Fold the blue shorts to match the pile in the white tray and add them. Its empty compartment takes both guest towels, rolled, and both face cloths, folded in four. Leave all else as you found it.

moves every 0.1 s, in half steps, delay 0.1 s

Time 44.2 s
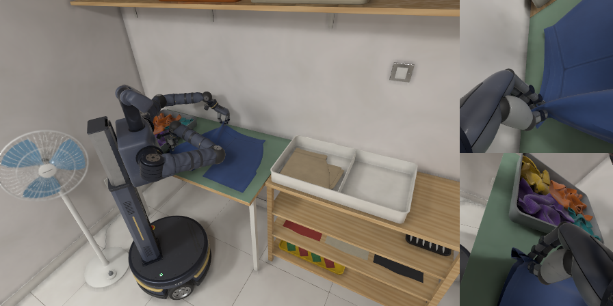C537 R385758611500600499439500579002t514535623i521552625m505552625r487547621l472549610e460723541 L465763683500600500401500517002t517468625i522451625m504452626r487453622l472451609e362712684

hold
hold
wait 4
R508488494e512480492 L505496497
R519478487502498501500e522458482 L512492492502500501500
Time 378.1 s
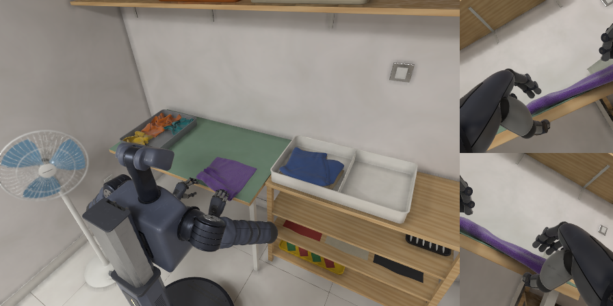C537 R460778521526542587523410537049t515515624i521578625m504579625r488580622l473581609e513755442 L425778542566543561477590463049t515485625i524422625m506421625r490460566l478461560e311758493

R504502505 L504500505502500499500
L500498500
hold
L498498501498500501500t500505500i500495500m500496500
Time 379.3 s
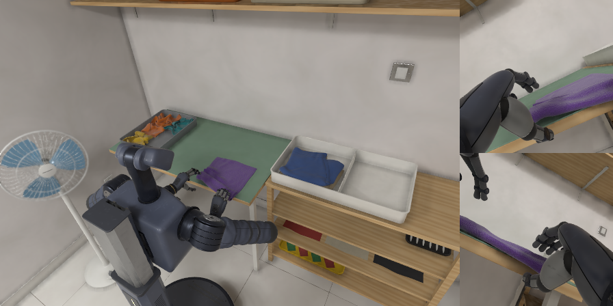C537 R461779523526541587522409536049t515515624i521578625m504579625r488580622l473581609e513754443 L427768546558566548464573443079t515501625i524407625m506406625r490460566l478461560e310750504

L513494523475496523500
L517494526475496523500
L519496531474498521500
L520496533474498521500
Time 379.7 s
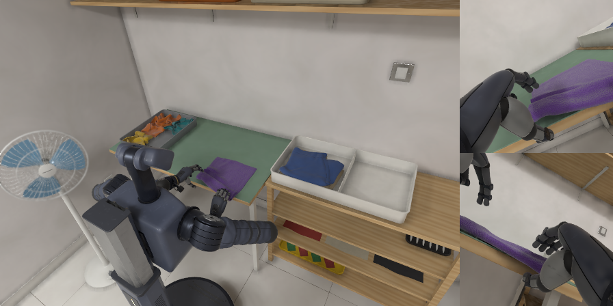C537 R461779523526541587522409536049t515515624i521578625m504579625r488580622l473581609e513754443 L429767550547580538456558431079t515501625i524407625m506406625r490460566l478461560e315747513

L520496533477496522500
L522496532477496522500
L521496530476496520500
L518498529476498520500
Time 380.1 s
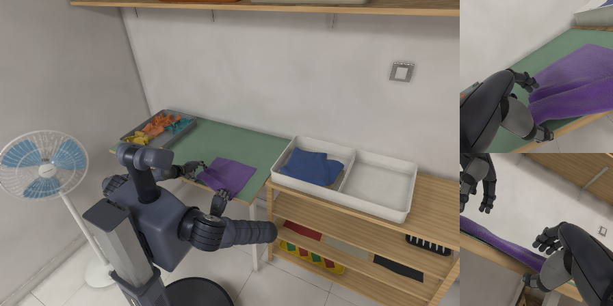C537 R461779523526541587522409536049t515515624i521578625m504579625r488580622l473581609e513754443 L433767557531592523450537421079t515501625i524407625m506406625r490460566l478461560e325745524

L518506529477498522500
L518512527477498524500
L516520524477498524500
L512526519481500523500e548492524
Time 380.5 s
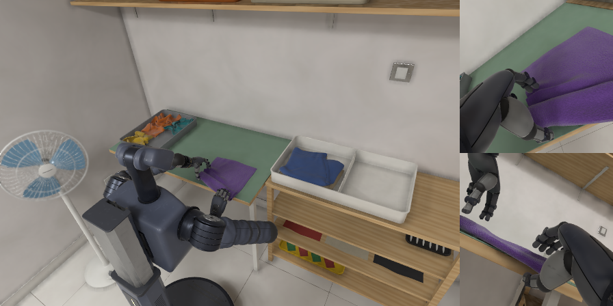C537 R461779523526541587522409536049t515515624i521578625m504579625r488580622l473581609e513754443 L437769563515599506447513416079t515501625i524407625m506406625r490460566l478461560e338744531

L506530510488500513500e526496511
L501532502
L499530498
L500522500
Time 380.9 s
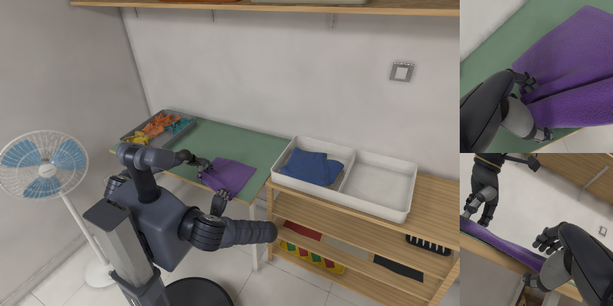C537 R461779523526541587522409536049t515515624i521578625m504579625r488580622l473581609e513754443 L438775565504600497447499415079t515501625i524407625m506406625r490460566l478461560e344743534

hold
hold
L497504499
hold
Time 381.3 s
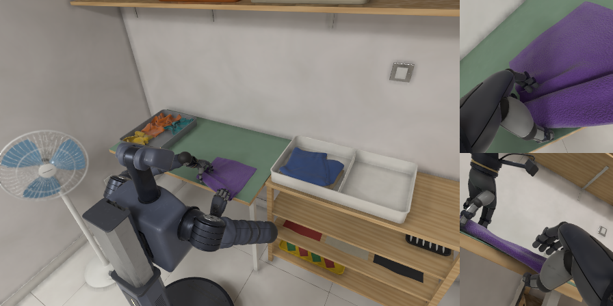C537 R461779522526541587522409536049t515515624i521578625m504579625r488580622l473581609e513754442 L438777565505600497447500415080t515501625i524406625m506406625r490460566l478461560e344745533

hold
L497504497
L494504491
L491504489i499502500
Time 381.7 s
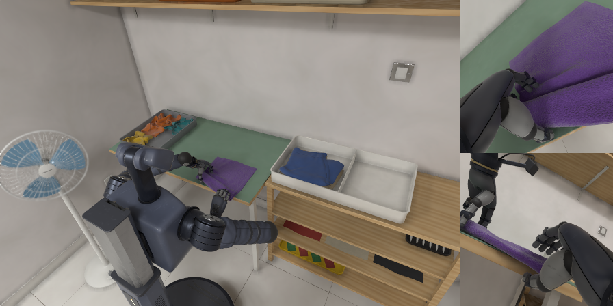C537 R461779522526541587522409536049t515515624i521578625m504579625r488580622l473581609e513754442 L438777565505600498447501415080t515501625i524405625m506405625r490460566l478461560e343745533

L490504485
L490504485m500502500
L490504485
L490502485
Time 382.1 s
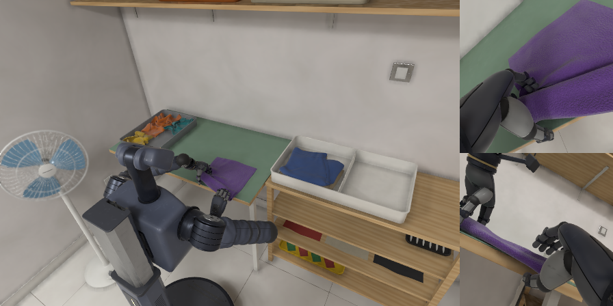C537 R461779523526541587522409536049t515515624i521578625m504579625r488580622l473581609e513754443 L436778562505600497447500415080t515501625i523406625m506405625r490460566l478461560e341745532

L490502485i501501501m500502500
L490502485499500503500m500503500
L490502485
L491504482i500504500
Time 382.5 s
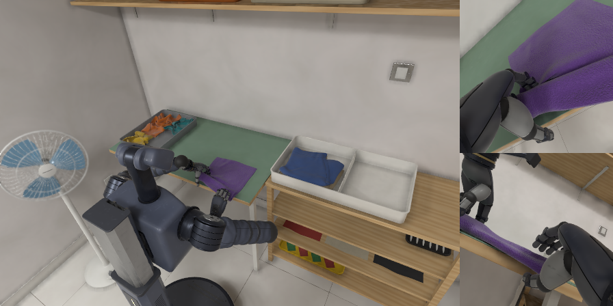C537 R461779523526541587522409536049t515515624i521578625m504579625r488580622l473581609e513754443 L433778558504600498447500415081t515501625i524404625m507406625r490460566l478461560e339745531

L491504482
L489504483
L490504485i500504501
L493502488
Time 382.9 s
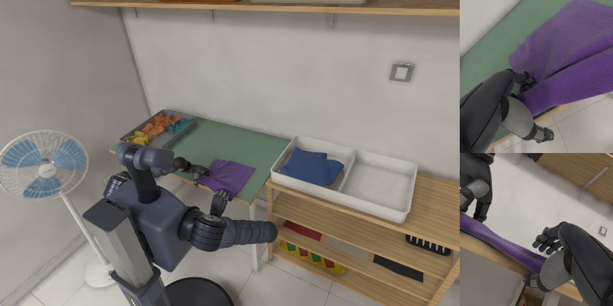C537 R461779523526541587522409536049t515515624i521578625m504579625r488580622l473581609e513754443 L432778555504600498447500415081t515501625i524405625m507405625r490460566l478461560e336745530

L494502490m499504501
Li500505501
L499504496
hold
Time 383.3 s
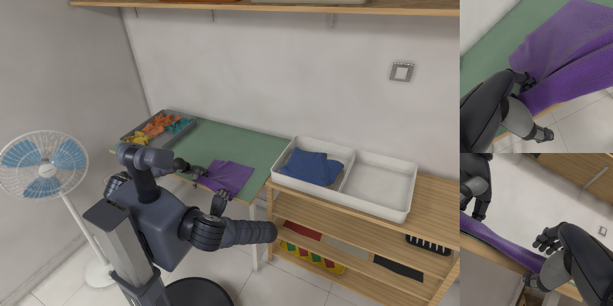C537 R461779523526541587522409536049t515515624i521578625m504579625r488580622l473581609e513754443 L431778554504600498447500415080t515501625i524406626m506406626r490460566l478461560e336745530

Li499505500
Lt500497500m499505500
L500498500496500501500i500504500m500505500
L501492502t500497500i500505500
L505484507494500502500t500497500m500505500
L508478510t500497500i500505500m500504500
L509476511496500501500t500497500
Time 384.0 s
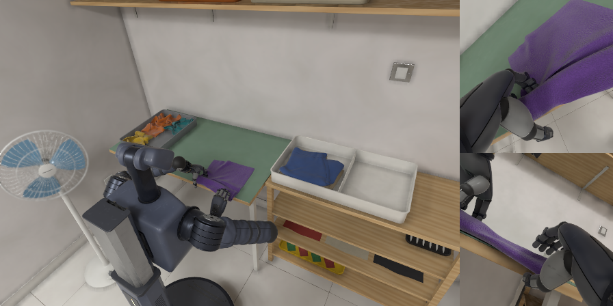C537 R461779523526541587522409536049t515515624i521578625m504579625r488580622l473581609e513754443 L432776555503600495447497415071t515497625i523411625m506412626r490460566l478461560e338744531

L508480514497498503500t500497500
L509480518497500503500t500494500i500503500m500504499l501500499
L510482520496500501500t500499500i500501500m500500499l501500500
L508484520496500501500t500496500i500503500m500503500l500500499
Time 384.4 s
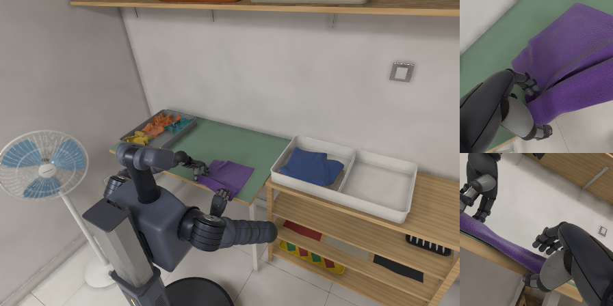C537 R461779523526541587522409536049t515515624i521578625m504579625r488580622l473581609e513754443 L433772558501600493447495415064t515493625i523413625m506414625r490460566l479461560e341743533

L509488522t500501500i500499500m500498501l500499500
L509494522498500501500
L511498522498500501500m500498500
L509502522498500501500
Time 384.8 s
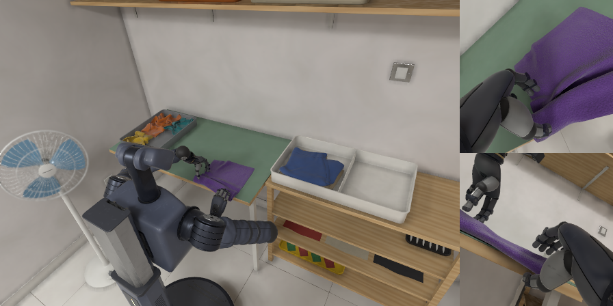C537 R461779523526541587522409536049t515515624i521578625m504579625r488580622l473581609e513754443 L435770563500600490447492415063t515492625i523414625m506414626r490460566l479461559e345741535

L509508522498500501500l500501500
L507508519
L506506510
L502502506
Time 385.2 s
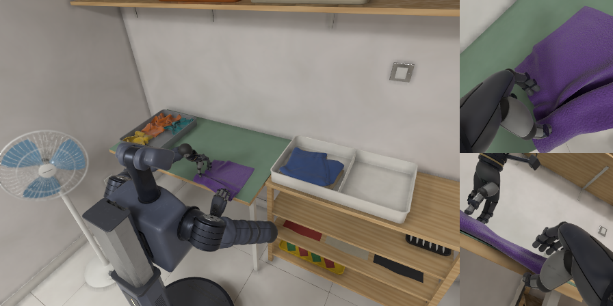C537 R461779523526541587522409536049t515515624i521578625m504579625r488580622l473581609e513754443 L437771567500599489447491416064t515492625i523414625m506414625r490460566l478461560e348742536

hold
hold
hold
R498486501495500504500t500492500i500509500m500508500r500508500l500508500 L506500509498500501500t500493500i500508500m500508500
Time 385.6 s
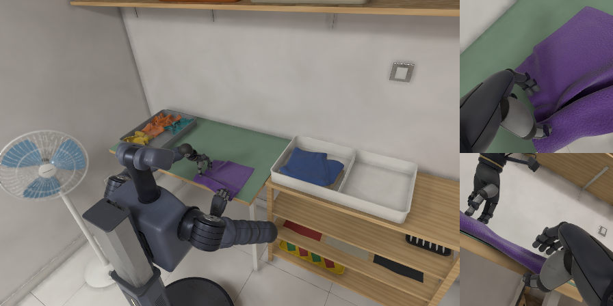C537 R461779523526541587522409536049t515515624i521578625m504579625r488580622l473581609e513754443 L437771568500599489447491415064t515492625i523414625m506414625r490460566l478461560e348742536

R495472504490502506500t500488500i500512500m500512500r500512500l500509500 L511498517t500490500i500512500m500512500
R492458507482502509500r500510500 L517496526498500501500t500490500i500512500m500512500
R491452510477502513500i500505500 L519496531t500490500m500505500
R487454512477502513500l500503499e504480520 L520496535498500501500t500497500i500505500m500505500e529488512
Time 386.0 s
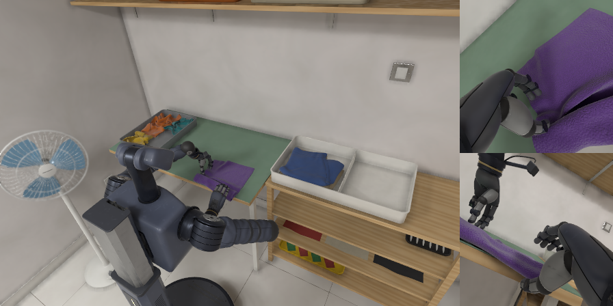C537 R460772524524553581529416547072t515504624i521590625m504590625r488591622l473590609e515752444 L441770573499599488447489416040t515482625i523426625m506426625r490460566l478461560e352741537

R486462512477502512500e498482527 L520498533t500497500i500504500m500504500e529488512
R484474515475502512500e493488525 L520498533498498501500t500498499i500502499m500502499
R485484517474502515500e487494522 L519500531497498499500t501487497i500506499m500505498r500500499l501499498
R486490523474502515500e484494524 L519500531t500497499i500502500m500502500r500500501l501500500
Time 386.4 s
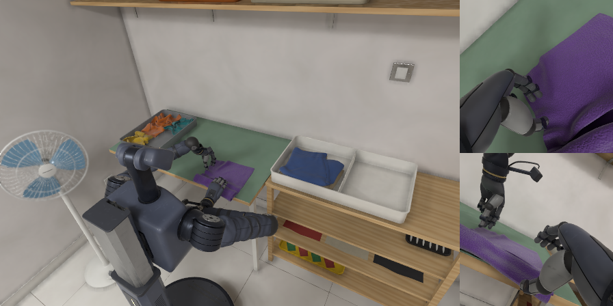C537 R457766526519568571536428559073t515503624i521591625m504591625r488591622l472593608e515749448 L444770579499599486448487415033t515478624i523430625m506429625r490460566l478461559e357739539

R487494533474502515500e483490528 L519502531t501492498i500504499m500505499r500500499l500499499
R487498544472502516500 L520506533500500500500t499504501i500497500m500498501r500500501l500500501
R490502549472502516500 L520510533498500501500i500497501
R490504549472500516500 L518508529i500497501
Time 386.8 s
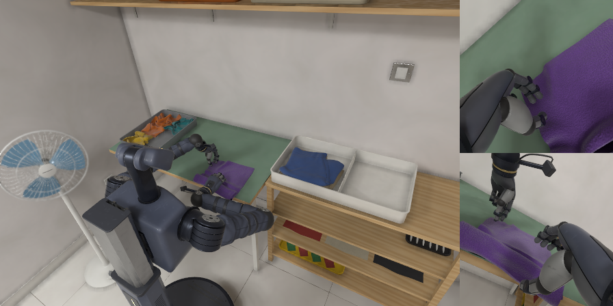C537 R454766533511583555545446571073t515503624i521591625m504591625r488591622l472593608e511747454 L449771586499599485448486416026t515473623i523432624m506432625r490460566l479461559e363738540

R491504547471500514500 L516510524499500498500t500502501
R492504540471500514500 L513510521
R492506529476500514500e484486524 L509510516
R492514518483500511500e487492516 L506510510500500500500
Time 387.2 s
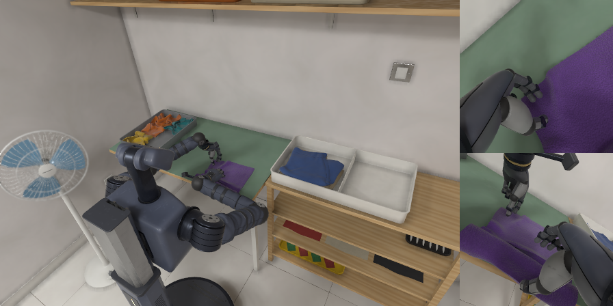C537 R451768543500594534550471581073t515503624i521591625m504591625r488591622l472593608e505744461 L452774592500599484448486416031t515476625i523430625m506430625r490460566l479461559e370737541

R492524512491500506500 L505512507
R495534509495502504500 L504512505
R494540507495500504500 L501514504
R495536504494500502500 L501510502
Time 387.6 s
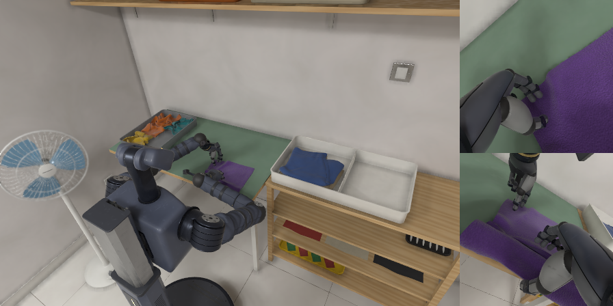C537 R450774545497596529552477582073t515503624i521591625m504591625r488591622l472593608e503745462 L453776593500599484448486416031t515476625i523430625m506430625r490460566l479461559e371737540

R498526501496500501500 L500508500
R500512500
R502506499
R502504499
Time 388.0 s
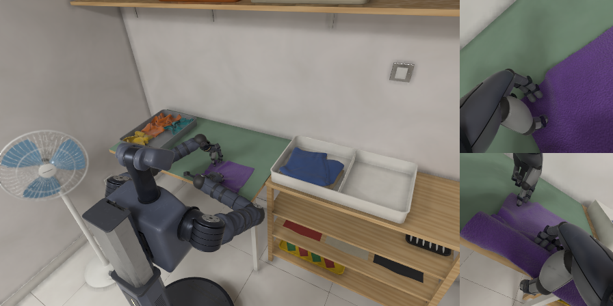C537 R449778545496596527552479583073t515503624i521591625m504591625r488591622l472593608e502747461 L453777593500599484448486416031t515476625i523430625m506430625r490460566l479461559e371738540

hold
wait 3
L500500500m500500501
hold
hold
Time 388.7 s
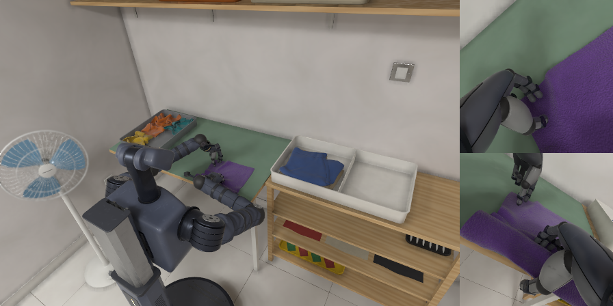C537 R449779545496596527552479583073t515503624i521591625m504591625r488591622l472593608e502748461 L453777593500599484448486416031t515476625i523430625m506430625r490460566l479461559e371738540

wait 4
R496500495
R493500488 L500500500
R489502483502500499500 Lm500499500
R487502479e499502498
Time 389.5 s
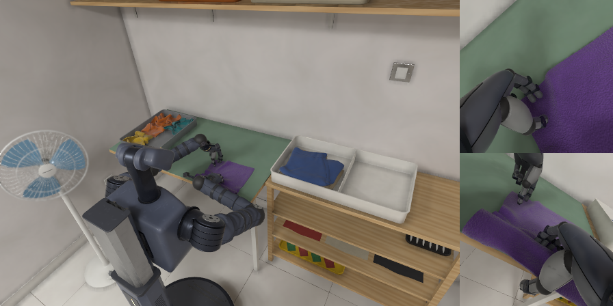C537 R448779543496596527552479583073t515503624i521591625m504591625r488591622l472593608e502748461 L453777593500599484448486416031t515476625i523430625m506430626r490460566l479461559e371738540

R487500477502500499500
R487500477
R484502476501500497500
R485502478 Lm500499500
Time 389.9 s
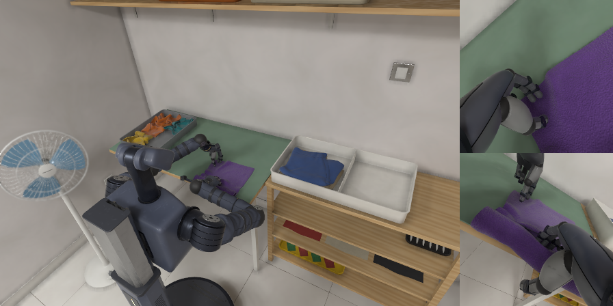C537 R445779538497596528552477582073t515503624i521591625m504591625r488591622l472593608e502749460 L453777593500599484448486416031t515476625i523430625m506430625r490460566l479461559e371738540

R485504478
R487504477502500499500
R487504477504500499500
R487504477504500499500e497504499
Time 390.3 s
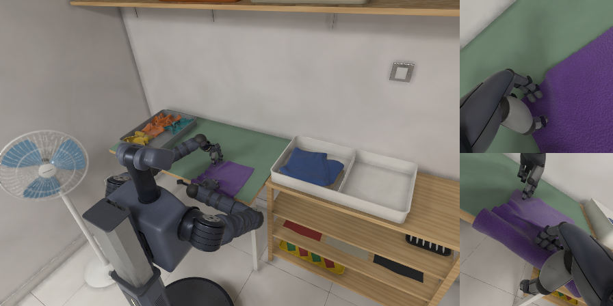C537 R442780534498595530551476582073t515503624i521591625m504591625r488591622l472593608e500751459 L453777593500599484448486416031t515476625i523430625m506430625r490460566l479461559e371738540

R485506478503500497500
R487508479505500496500
R487508477506500498500
R487510477504500499500
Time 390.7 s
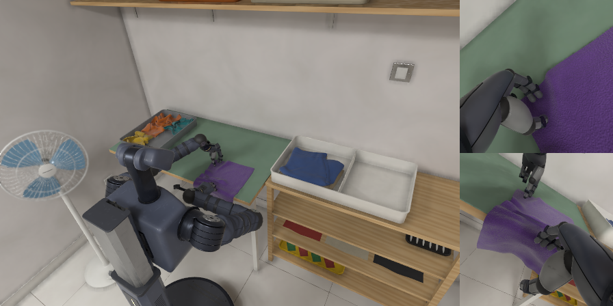C537 R439781529500594533551471581073t515503624i521591625m504591625r488591622l472593608e499753458 L453777593500599484448486416031t515476625i523430625m506430625r490460566l479461559e371738540

R489508483503500497500
R492506490
R496504495
hold
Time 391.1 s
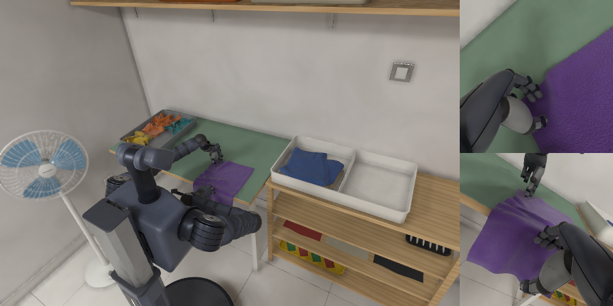C537 R437782526502594535550469581073t515503624i521591625m504591625r488591622l472593608e498755457 L453777593500599484448486416031t515476625i523430625m506430625r490460566l479461559e371738540

hold
hold
hold
hold
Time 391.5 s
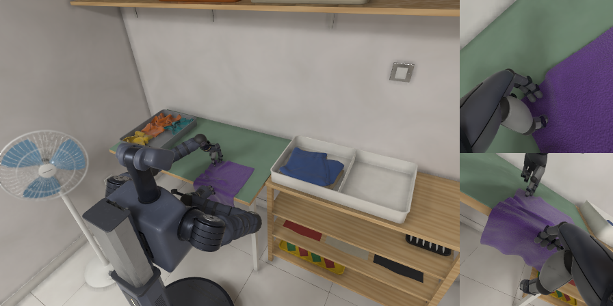C537 R437783526501594535550469581073t515503624i521591625m504591625r488591622l472593608e498755457 L453777593500599484448486416031t515476625i523430625m506430625r490460566l479461559e371738540

Lm499499501
hold
hold
hold
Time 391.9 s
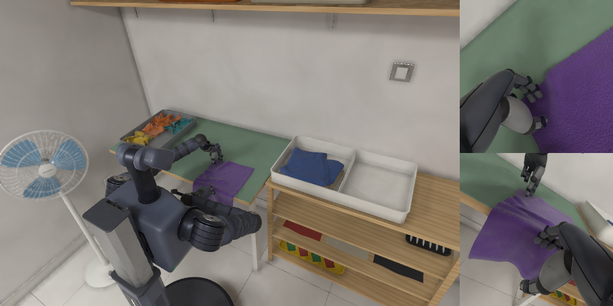C537 R437783526501594535550469581073t515503624i521591625m504591625r488591622l472593608e498755457 L453777593500599484448486416031t515476625i523430625m506430626r490460566l479461559e371738540

Lm500499500
hold
Lm501499500
hold
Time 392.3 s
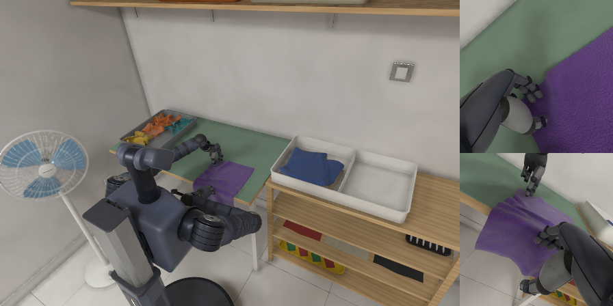C537 R437783526501594535550469581073t515503624i521591625m504591625r488591622l472593608e498755457 L453777593500599484448486416031t515476625i523430625m506430625r490460566l479461559e371738540

hold
hold
hold
hold
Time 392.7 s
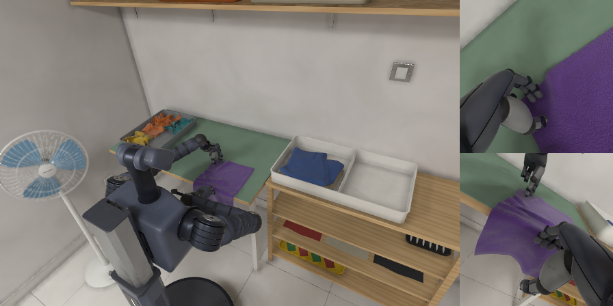C537 R437783526501594535550469581073t515503624i521591625m504591625r488591622l472593608e498755457 L453777593500599484448486416031t515476625i523430625m506430625r490460566l479461559e371738540

hold
hold
hold
hold
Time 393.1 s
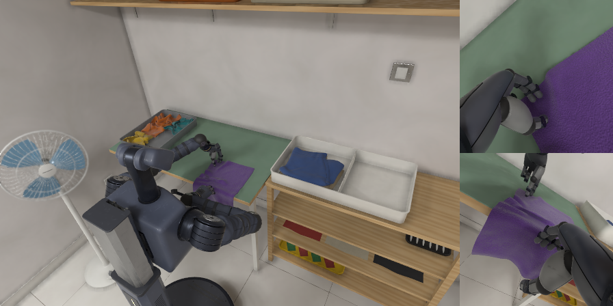C537 R437783526501594535550469581073t515503624i521591625m504591625r488591622l472593608e498755457 L453777593500599484448486416031t515476625i523430625m506430625r490460566l479461559e371738540

hold
hold
hold
hold
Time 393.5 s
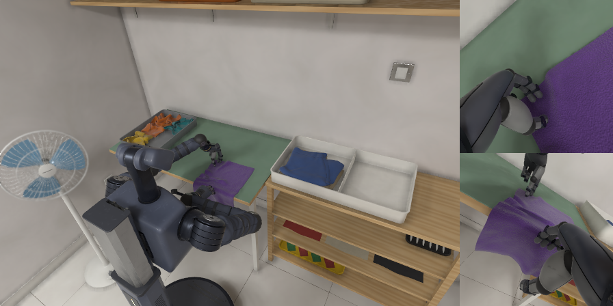C537 R437783526501594535550469581073t515503624i521591625m504591625r488591622l472593608e498755457 L453777593500599484448486416031t515476625i523430625m506430625r490460566l479461559e371738540

hold
hold
hold
hold
